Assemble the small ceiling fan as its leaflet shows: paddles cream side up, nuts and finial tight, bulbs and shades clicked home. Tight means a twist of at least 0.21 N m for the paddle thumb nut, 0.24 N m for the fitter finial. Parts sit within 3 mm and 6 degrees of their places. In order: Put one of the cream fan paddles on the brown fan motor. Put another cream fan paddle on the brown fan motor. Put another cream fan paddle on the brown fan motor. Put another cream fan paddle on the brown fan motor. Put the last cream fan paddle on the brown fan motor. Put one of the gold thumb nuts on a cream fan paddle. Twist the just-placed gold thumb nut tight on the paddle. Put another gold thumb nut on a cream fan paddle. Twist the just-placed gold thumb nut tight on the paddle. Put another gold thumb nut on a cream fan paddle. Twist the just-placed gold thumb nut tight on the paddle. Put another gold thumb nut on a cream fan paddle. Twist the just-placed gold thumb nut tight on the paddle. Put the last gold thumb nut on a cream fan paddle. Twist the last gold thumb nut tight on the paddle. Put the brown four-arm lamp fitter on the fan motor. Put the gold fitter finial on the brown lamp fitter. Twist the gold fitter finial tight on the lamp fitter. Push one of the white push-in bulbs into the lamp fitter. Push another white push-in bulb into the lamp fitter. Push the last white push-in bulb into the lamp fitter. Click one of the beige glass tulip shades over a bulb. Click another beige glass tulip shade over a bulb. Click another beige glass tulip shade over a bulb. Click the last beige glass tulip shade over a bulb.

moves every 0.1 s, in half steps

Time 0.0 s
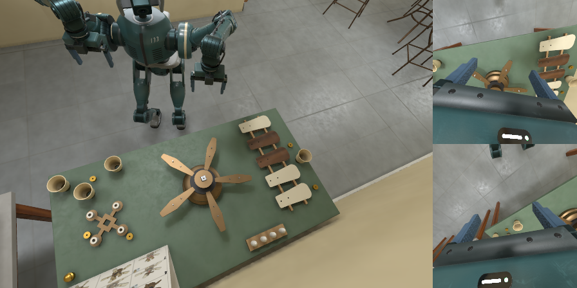C564 R393662410500600499600500500110e345628463 L508671393499600500600501501110e523640462

hold
R500494500 L500494500
R500482500e500482500 L500482500e500482500
R500464500e500464500 L500464500e500464500
R500452500e500454500 L500450500e498454499
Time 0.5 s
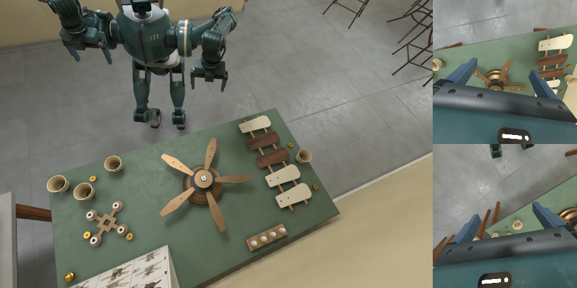C564 R393657410500600499600500500110e345625463 L508665393499600500600501501110e523636462

R500450500e503456499 L500448500e496454499
R500452500e503456499 L500452500e496456499
R500456500e500458500 L500458500e500458500
R500464500e497458501 L500466500e504460501
R500478500e496466500 L500480500e508468503
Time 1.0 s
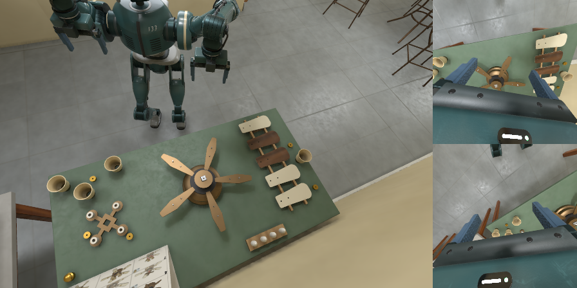C564 R393645410500600499600500501110e345613463 L508654393499600500600501501110e522625462

hold
hold
hold
hold
R499502502
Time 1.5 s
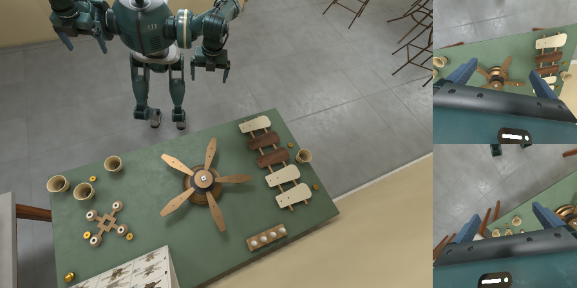C564 R393645410500600499600500500110e345611463 L508654393499600500600501501110e523623462

R493510502500502500500e485508494
R483522500500506500500e469516491
R468544501500512500500
R456566505500518500500e438528501
R440584508500522500500e423540499
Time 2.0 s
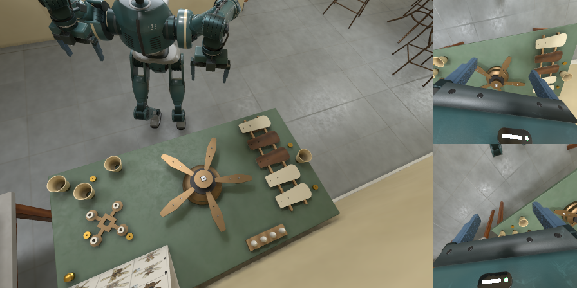C564 R386657411500600499600500490110e335615462 L508654393499600500600501501110e523623462

R431596507500526500500e412556497
R427604507500528500500e414560502
R427604507500528500500e418568504
R427604507500528500500
R427606507500528500500e429576512
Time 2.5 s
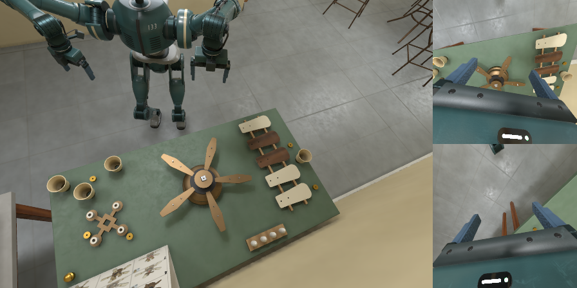C564 R367684413500600499594500466110e313632463 L508654393499600500600501501110e523623462

R427604507502528501500e435578514
R430600506502526501500e440580518
R438590507500524500500e450576520
R449576507500520500500e461568520
R463554503500514500500e473552516
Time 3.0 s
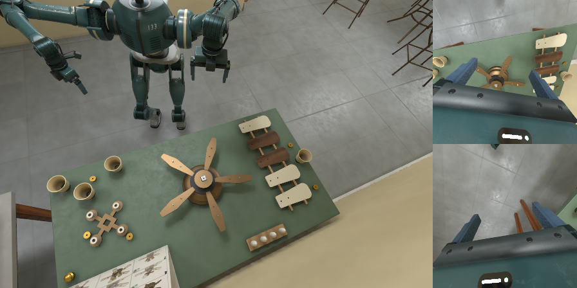C564 R350708415500600500584500446110e299652468 L508654393499600500600501501110e523623462

R476532502500508500500
R489514500
hold
R500500500
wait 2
B502502498
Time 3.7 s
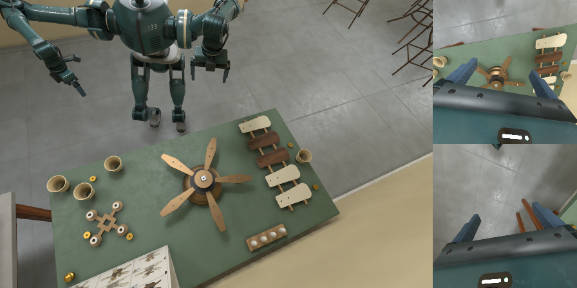C564 R348711415500600500583500444110e297656470 L508654393499600500600501501110e523623462

B506506494
L501500498 B511512490
B515517485
B519521481
B522524478
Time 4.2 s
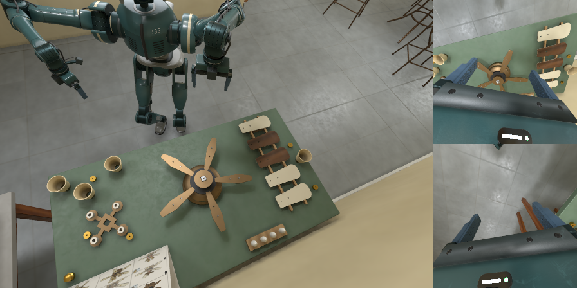C564 R351711411500600500580500440110e302656469 L510654381499600500600501496110e527623452

B526527475
B529530472
B532533469
B533535467
B535537466
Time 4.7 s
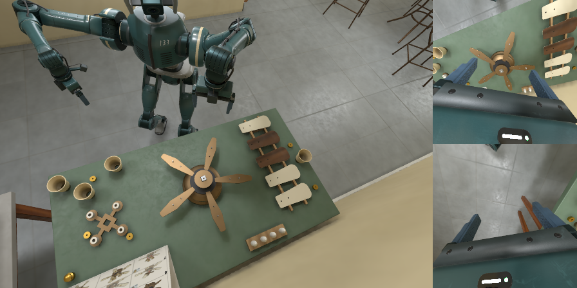C564 R357711403500600500573500432110e314656466 L512654356499600500599501485110e536623425

B535537466
B536537465
B536538465
B535536466
B534535467
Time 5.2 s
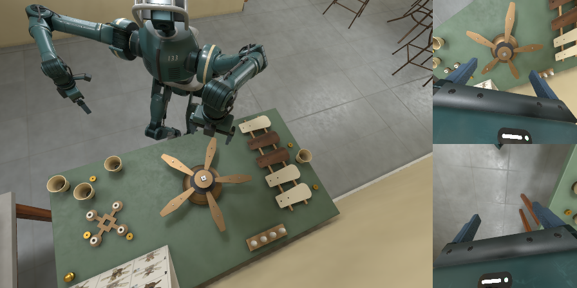C564 R363711393500600500564500423110e329656461 L510654327499600500596501472110e544623392

B531533469
B529531471
B526528474
B523524478
B519520482
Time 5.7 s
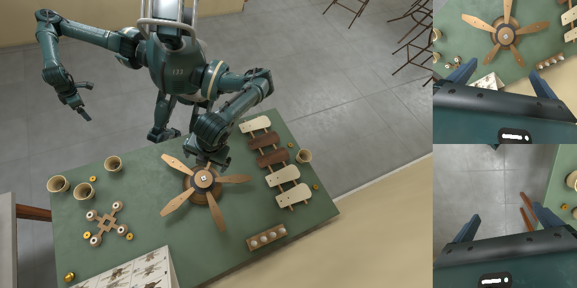C564 R367711385500600500556500417110e339656456 L507654305499600500593501463110e547623366

B515516486
B511512489
B506507493
hold
hold
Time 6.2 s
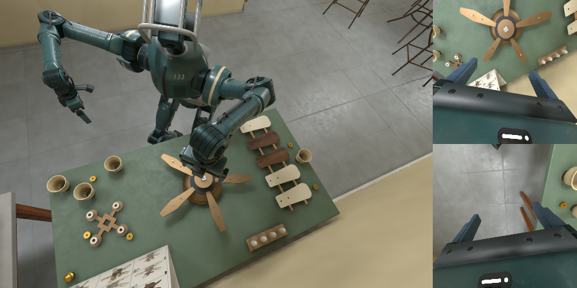C564 R368711383500600500554500416110e343656453 L505654299499600500592501461110e547623356

hold
hold
hold
E488509
E463526
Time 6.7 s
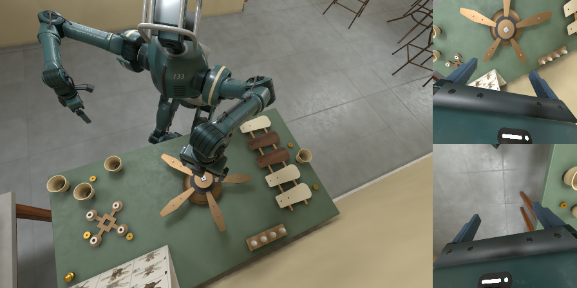C564 R368711383500600500554500416110e343656454 L505654299499600500592501461110e547623357

E436545
E424554
E434546
hold
hold
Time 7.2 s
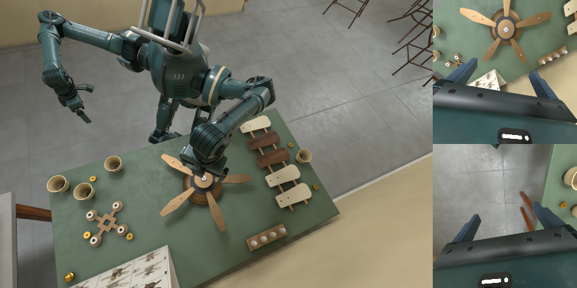C564 R368711383500600500554500416110e343656454 L505654299499600500592501461110e547623357

hold
hold
hold
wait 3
L506498498498498501500
L517492495497492499500
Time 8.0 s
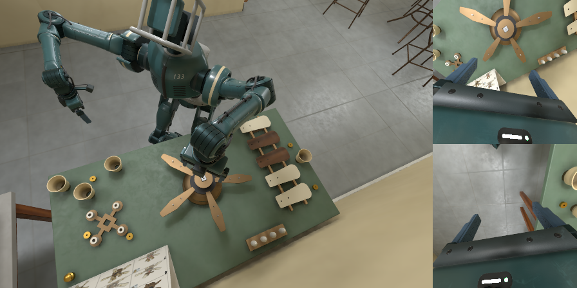C564 R368711383500600500554500416110e343656454 L506653299499600499592500462110e547623357

L534488492496486500500
L548482490492482501500
L563478489490476502500e528494525
L575474487488470503500e530492530
L589472490486464504500e538494534
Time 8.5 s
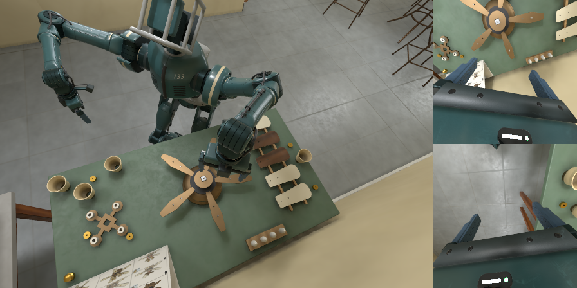C564 R368711383500600500554500416110e343656454 L522648296499600491598500482110e553622361

L607472491486460504500e544498538
L622474496485454504500e548502541
L631478501485452506500e551508543
L642484507486448508500e554514544
L650492514487444510500e556518546
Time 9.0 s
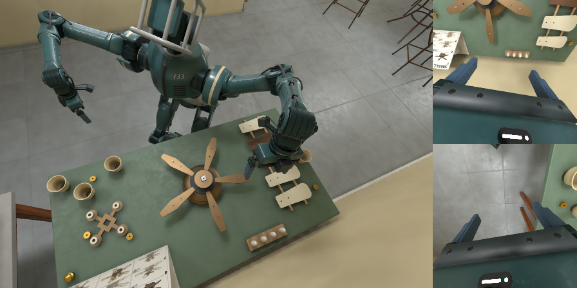C564 R368711383500600500554500416110e343656454 L556643296499597478596507526110e566623372

L657504522488442512500e560526548
L659518530490442513500e559532547
L659534536494440516500e557540543
L657548542496438517500e555546542
L650566547499438518500e552554536
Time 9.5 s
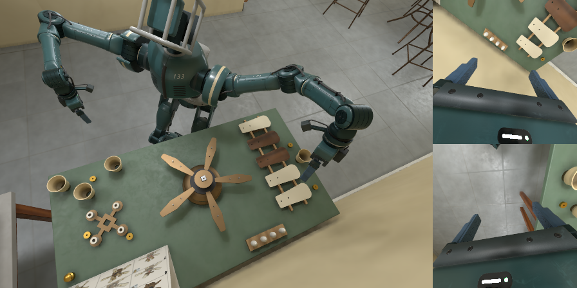C564 R368711383500600500554500416110e343656454 L597651304499596471567522571110e582633384

L637582546502442519500e548560532
L623596543505442522500
L608608539507444521500
L588616534510448519500
L571620528512454519500
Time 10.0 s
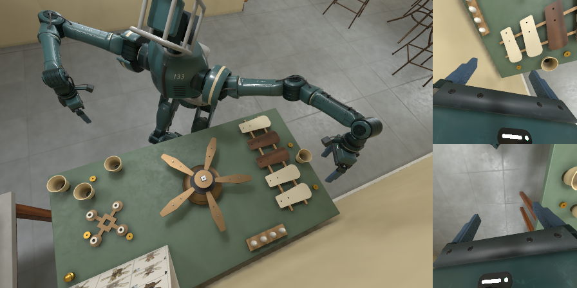C564 R368711383500600500554500416110e343656454 L625678314494597475521526594110e593650389

L552620519515458515500e519568494
L534618509516462513500e515568485
L522612500515466511500e508562479
L510602493515470509500e503554477
L500590489516472506500e500548470
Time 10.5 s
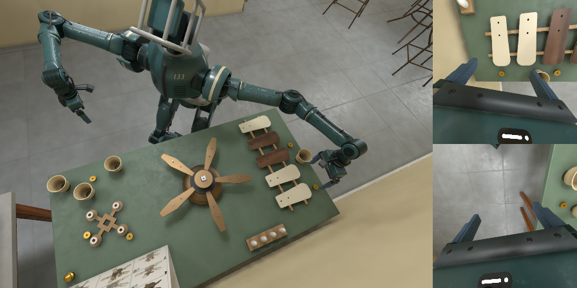C564 R368711383500600500554500416110e343656454 L631707315490598486488513598110e596667385

L492578482515476504500e495540467
L489566479513480501500e494534466
L487554475513482499500e490528465
L486544473512484497500e487522464
L486534471509488496500e486516467
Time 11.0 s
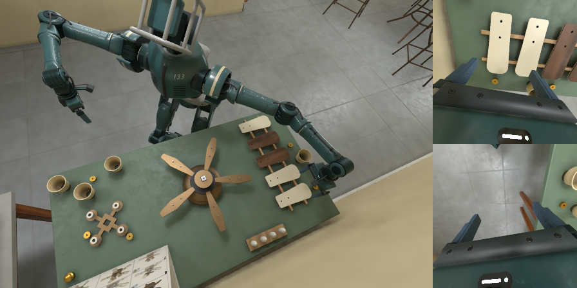C564 R368711383500600500554500416110e343656454 L628722308492600495471502596110e594675376

L486524473508490492500
L487516475506490493500
L489510479504492494500
L492506482504492494500
L493502483504494494500
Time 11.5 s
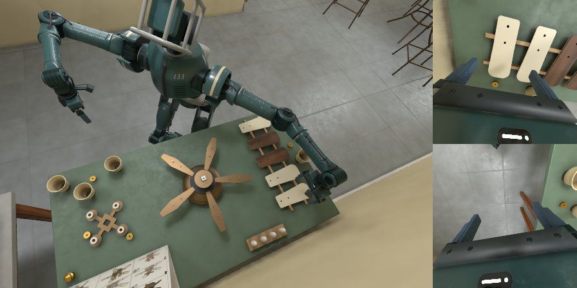C564 R368711383500600500554500416110e343656454 L625725303498600500464500593110e591677369

L496500486502496495500
L498500490e497496493
L498500496499498498500e499494498
Le500494500
hold
